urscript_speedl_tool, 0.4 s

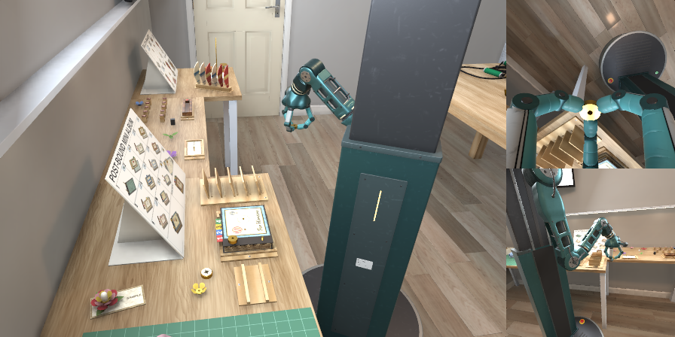R 155 574 1230, 0 100 0, 49 0 -87, 19, tips 0 -19 135, 15 9 135, -15 8 135. Base. Camera 709, 1 52 86, 100 -1 0

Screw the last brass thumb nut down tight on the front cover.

speedl(in_tool([0.000, 0.000, 0.000, 0.00, 0.00, 0.00]), a=5)
rq_move(249)
set_thumb([0.000, 0.000, 0.000])
set_index([0.000, 0.000, 0.000])
set_middle([0.000, 0.000, 0.000])
set_base([-0.043, 0.000, 0.060])
